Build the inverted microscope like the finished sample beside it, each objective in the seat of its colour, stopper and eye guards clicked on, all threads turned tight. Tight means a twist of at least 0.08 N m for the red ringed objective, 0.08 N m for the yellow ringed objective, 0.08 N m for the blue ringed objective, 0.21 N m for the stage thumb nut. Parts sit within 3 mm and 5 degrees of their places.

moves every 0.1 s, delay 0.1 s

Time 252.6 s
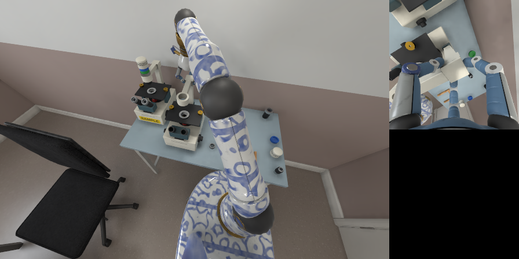C556 R493599401503598522595490530043t500470646i525513645m474514646e512550310

R501509500t499530485
R501509500t499530485i486491495
R500509499t499530486
R500512500t499530485
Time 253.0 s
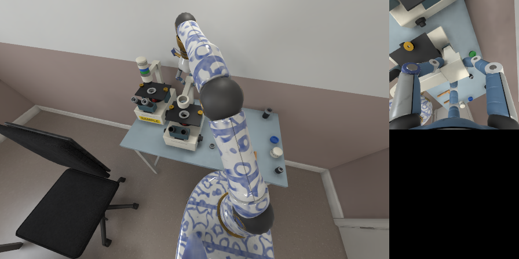C555 R493601401503597522595491530043t500469646i525512645m474514645e512549309

R500512501t499530485
R500511501t499530485m529471477
Rt499530485i485491494
Rt499530486
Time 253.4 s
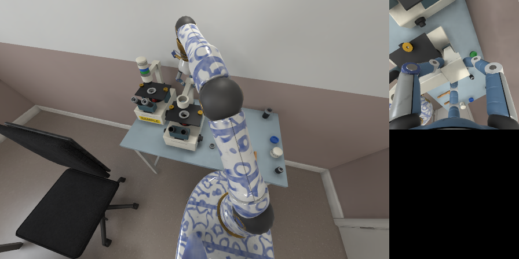C556 R493603401502598522595491530043t500470645i526513646m475514645e512549309

Rt499529486
Rt499529486
Rt499529486
R500504501497500500500t499529486
R500502502495500501500t499529486
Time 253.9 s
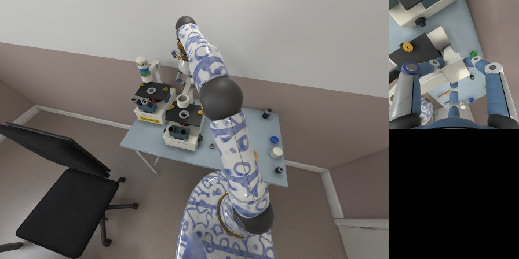C555 R493603401502598520595492530043t500470645i526514646m475515645e512551311

R500502503495499502500t499529486
R501503502495499502500t499529486
R501505501t499529486m529470477
R500505500t499529486i485491493
